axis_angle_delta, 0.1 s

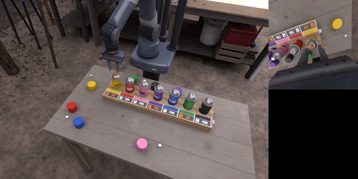R 393 -93 181, 0 0 -100, 1 -100 0, 35. Base. Camera 1019 262 820, -62 -23 -75, -37 93 2

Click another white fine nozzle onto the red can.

position: -0.7 -2.9 2.5; rotation: 0.11 0.94 -0.33 0.1
base: 0.0 0.0 0.0
